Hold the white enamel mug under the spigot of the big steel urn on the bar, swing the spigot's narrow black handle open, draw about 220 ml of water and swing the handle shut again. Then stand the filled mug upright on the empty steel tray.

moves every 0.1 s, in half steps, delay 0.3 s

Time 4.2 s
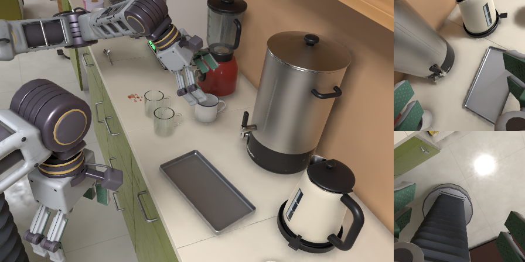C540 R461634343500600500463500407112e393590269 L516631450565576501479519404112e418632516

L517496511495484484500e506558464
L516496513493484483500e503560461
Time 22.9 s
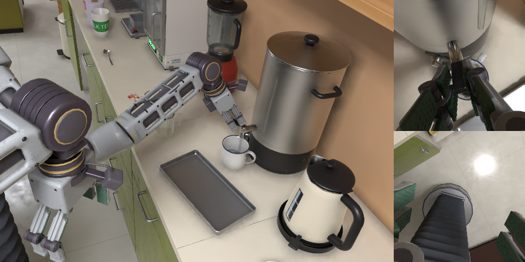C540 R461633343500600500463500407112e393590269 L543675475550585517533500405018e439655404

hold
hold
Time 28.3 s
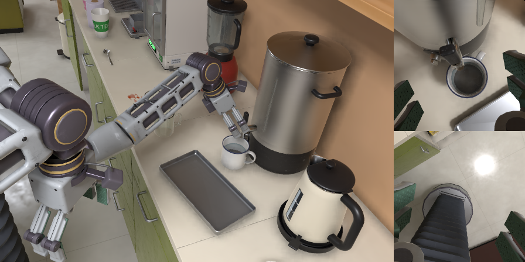C540 R461634343500600500463500407112e393590269 L542675475549586517533500405112e439656405

L500540500500520496500
L503556499501528494500
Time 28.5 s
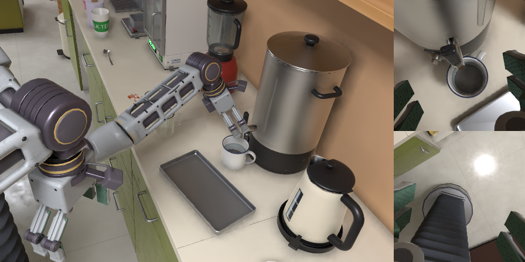C540 R461633343500600500463500407112e393590269 L542675475549586517533500405112e439656405

L504572500502532492500
L506582501502532492500e488530523
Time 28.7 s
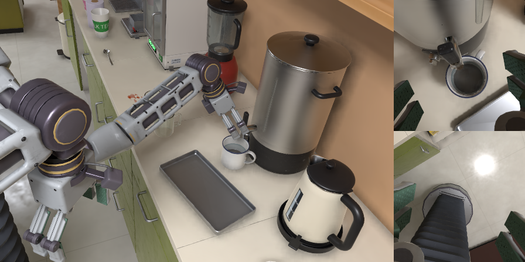C540 R461633343500600500463500407112e393590269 L542677474550585515529500404112e438657405

L509584500499526493500
L511580497498518495500
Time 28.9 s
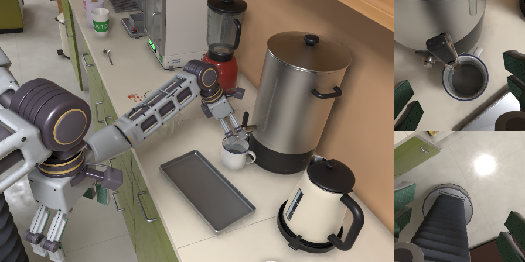C540 R461633343500600500463500407112e393590269 L543683474552585510520500402112e437660407

L508564498499510497500
L505542498
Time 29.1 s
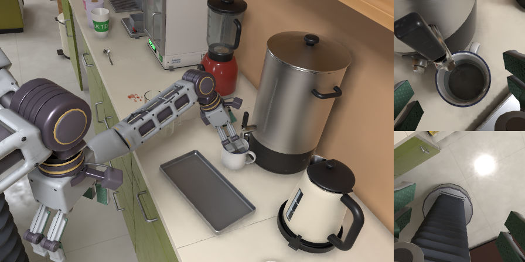C540 R461633343500600500463500407112e393590269 L544690475555583506511500401112e435663409

L501518498501502498500
hold
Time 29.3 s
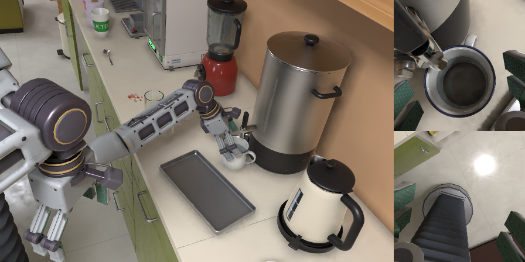C540 R461633343500600500463500407112e393590269 L545701475557582500501500400112e434666412

hold
L498496499500500500460
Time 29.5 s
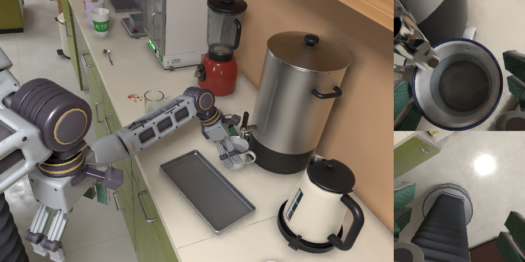C540 R461633343500600500463500407112e393590269 L546706475557582499499500400112e434667414

L498496499500500500460
L498496499500500500460
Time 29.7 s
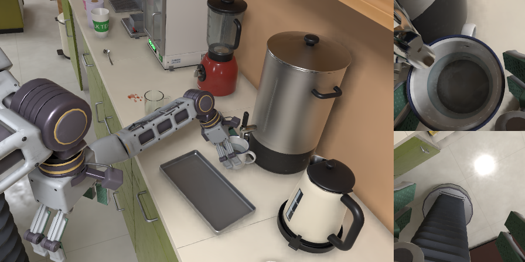C540 R461633343500600500463500407112e393590269 L546708474557582499498500400112e433668414

L498496499500500500460
L496496500500500500490
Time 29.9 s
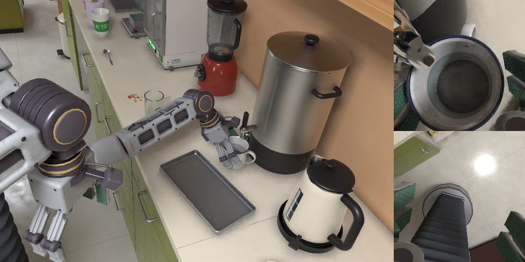C540 R461633343500600500463500407112e393590269 L546708474557582499498500400110e433667414

L496496500500498500490
L496494500500498500490
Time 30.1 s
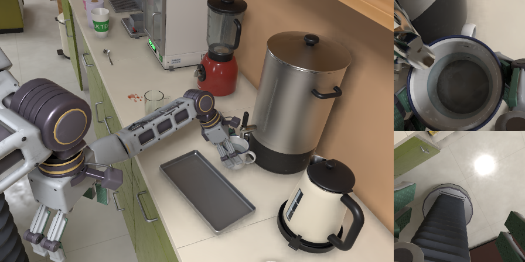C540 R461633343500600500463500407112e393590269 L547708474557582499498500400084e433667414

L498488499
L498482499
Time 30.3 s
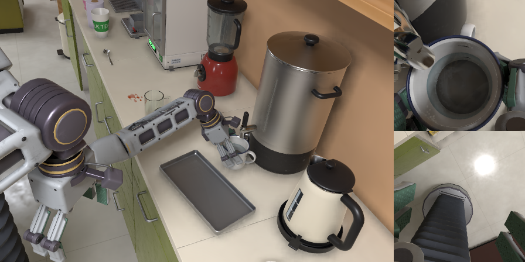C540 R461633343500600500463500407112e393590269 L547708474557582499498500400083e434667414

L498480499
L496486498501500498500
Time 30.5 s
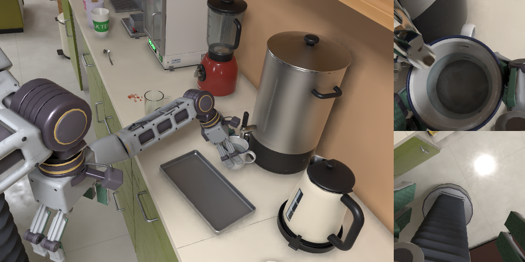C540 R461633343500600500463500407112e393590269 L546708474557582499499499400083e433667414

L496490498
hold
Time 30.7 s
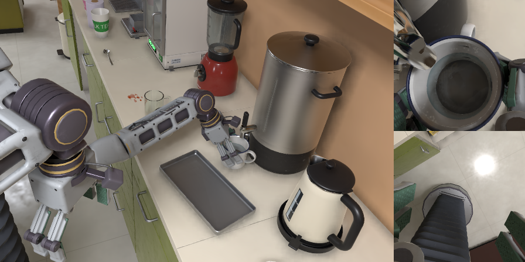C540 R461634343500600500463500407112e393590269 L547707474557582499499500400083e434667414

hold
hold
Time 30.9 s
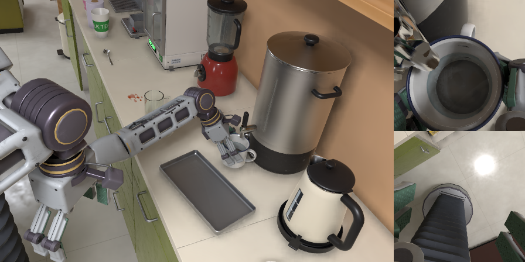C540 R461633343500600500463500407112e393590269 L547706475557582499499500400083e434667413

L496492500
Le492518523
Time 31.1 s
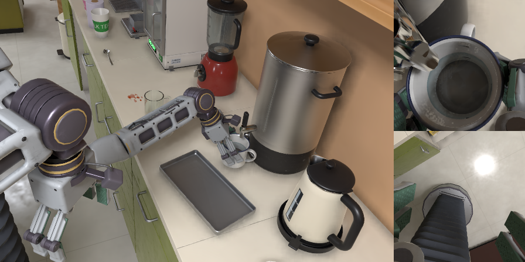C540 R461633343500600500463500407112e393590269 L547706474557582499499500400083e434667413

Le483534539
L495496502e479538546
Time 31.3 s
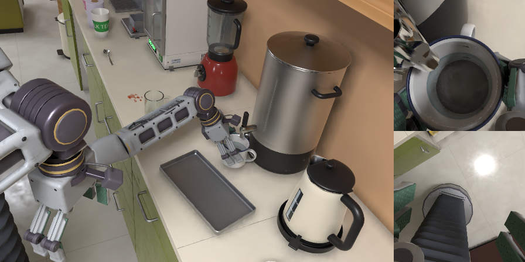C540 R461633343500600500463500407112e393590269 L547706474557582499499500400083e434667413

L496494503e482534545
Le483530548
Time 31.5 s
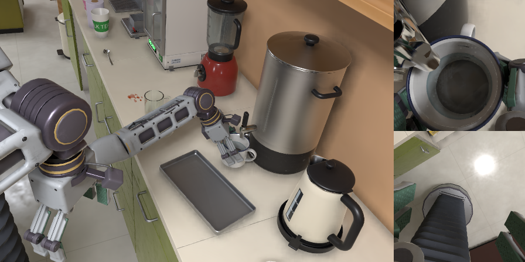C540 R461633343500600500463500407112e393590269 L547705475557582499499500400083e433668415

Le483528548
Le484524550
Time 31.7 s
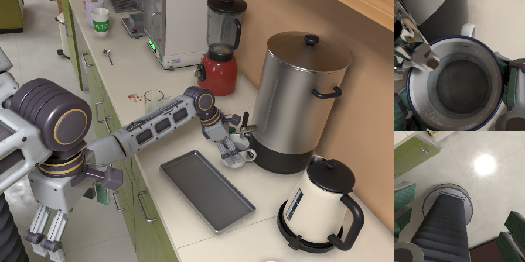C540 R461634343500600500463500407112e393590269 L547706474557582500499500400083e430673419

Le483522552
L497494501e485518553
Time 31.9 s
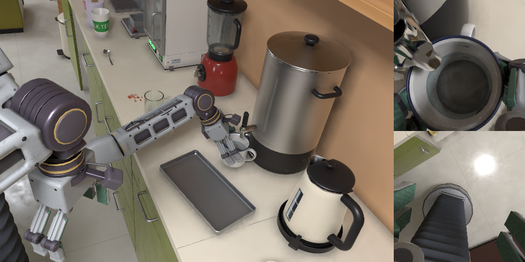C540 R461634343500600500463500407112e393590269 L547705475557582499499500400083e428676424

L496494503e485516556
Le485514556
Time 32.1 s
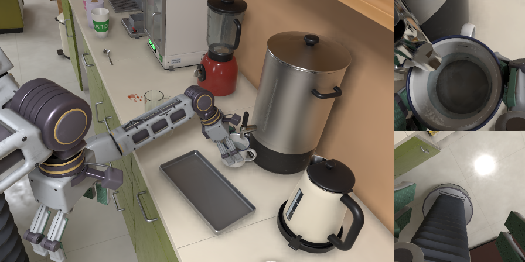C540 R461633343500600500463500407112e393590269 L547705474557582500499500400083e426679429

Le487512557
Le489508558
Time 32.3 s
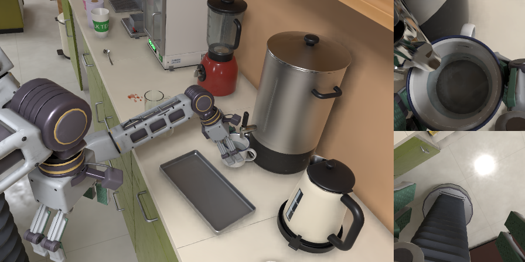C540 R461633343500600500463500407112e393590269 L547706474557582500499500400083e424681434

L497492501e488504560
L490490506e487504557
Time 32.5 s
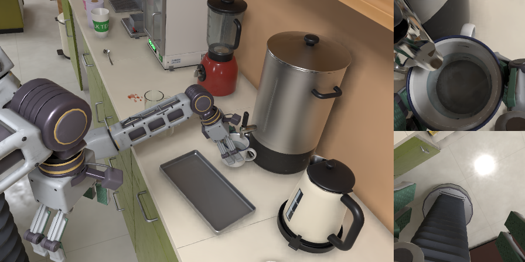C540 R461633343500600500463500407112e393590269 L547706475557582499499500400083e422683440

L478492515e483506543
L461488526e476512528
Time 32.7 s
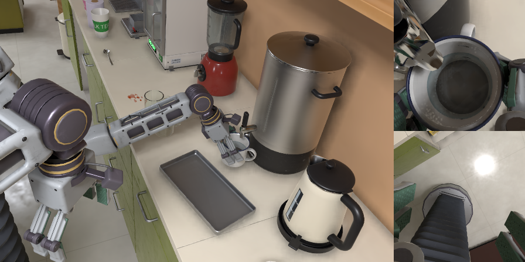C540 R461634343500600500463500407112e393590269 L547706474557582499499500400083e420684445

L444482535
L447468510
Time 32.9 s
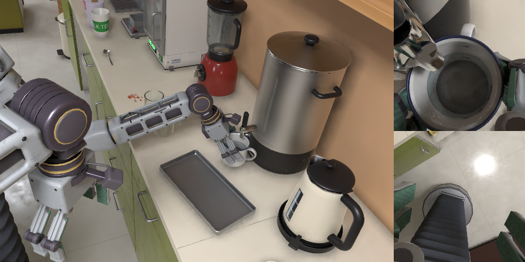C540 R461633343500600500463500407112e393590269 L546706475557582499499500400083e419685451

L466454463
L485448419
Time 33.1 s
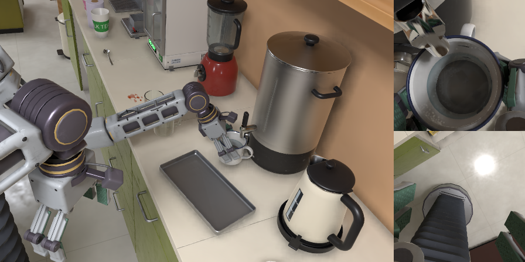C540 R461634343500600500463500407112e393590269 L543705477557582499499500400083e416686454

L491456395502502501500
L485472389
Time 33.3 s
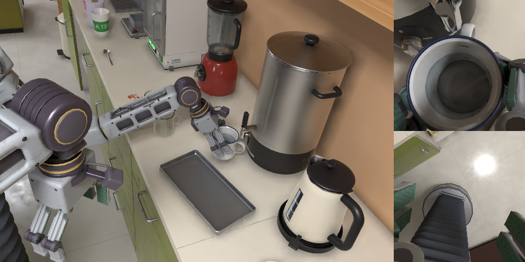C540 R461633343500600500463500407112e393590269 L537703480558582499498499400083e411688456

L472488389
L461502401
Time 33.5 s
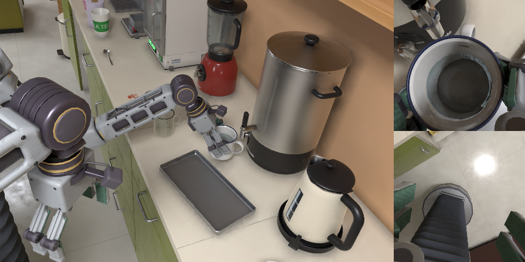C540 R461633343500600500463500407112e393590269 L535698472557582499499500400083e411689453

L453510419
L456510444
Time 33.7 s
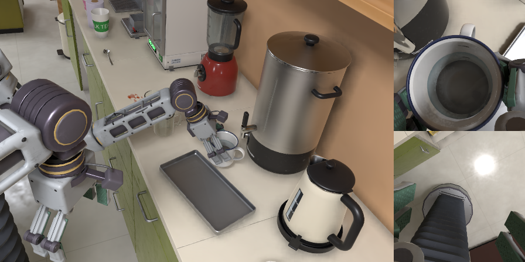C540 R461634343500600500463500407112e393590269 L534695461557582499498500400083e410690448

L466510463500502500500
L479506480
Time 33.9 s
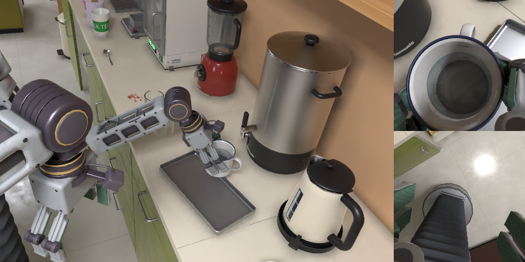C540 R461634343500600500463500407112e393590269 L531696450557582499498500400083e406691444

hold
L496494498
